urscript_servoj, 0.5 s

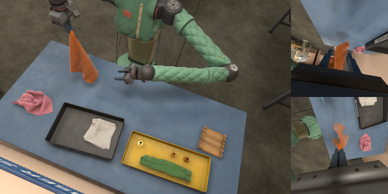R joints 122 42 -87 107 -60 105 -21, 635 -135 437, 0 0 -100, 100 1 0, 2. L joints 81 61 -77 127 115 -47 -33, 613 92 170, 1 -82 -58, 100 1 0, 45. Torso joints 546. Base. Camera 1150 373 1089, -45 -8 -89, -35 93 9
servoj([2.1319, 0.7299, -1.5259, 1.8760, -1.0420, 1.8246, -0.3602]) # right
rq_move(250) # right
servoj([1.4070, 1.0617, -1.3369, 2.2160, 2.0150, -0.8277, -0.5748]) # left
rq_move(150) # left
set_torso([0.546])
set_base([0.000, 0.000, 0.0000])

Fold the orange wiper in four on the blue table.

servoj([2.1318, 0.7299, -1.5257, 1.8760, -1.0419, 1.8246, -0.3610]) # right
rq_move(255) # right
set_base([0.000, 0.000, -0.0003])
